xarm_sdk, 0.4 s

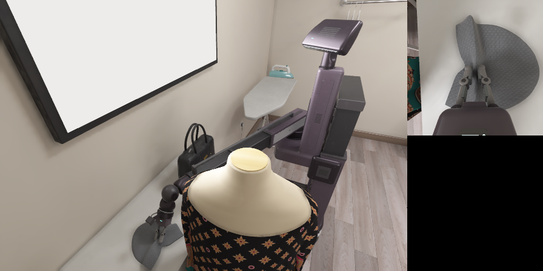R 409 1001 835, 0 59 -81, 100 1 1, 9. Camera -39 1335 1654, 44 -73 -53, -87 -49 -5
arm.set_servo_cartesian([409.4, 1001.2, 834.6, 179.6, -36.2, 91.1])
arm.set_gripper_position(112)

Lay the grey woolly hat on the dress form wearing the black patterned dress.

arm.set_servo_cartesian([409.3, 1001.3, 881.0, 179.7, -36.2, 91.1])
arm.set_gripper_position(62)
